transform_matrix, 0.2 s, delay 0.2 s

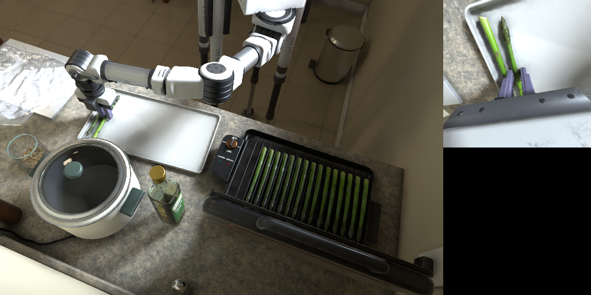R 354 -588 932, 0 -1 -100, 49 87 -1, 16. Base. Camera 1008 -377 1756, -47 14 -87, 24 97 3
matrix: -0.870 0.493 -0.004 0.354 0.493 0.870 -0.010 -0.588 -0.002 -0.010 -1.000 0.932; gripper: 0.016
base: 0.000 0.000 0.000

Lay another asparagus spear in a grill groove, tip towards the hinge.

matrix: -0.866 0.500 -0.004 0.354 0.500 0.866 -0.010 -0.589 -0.002 -0.010 -1.000 0.932; gripper: 0.013
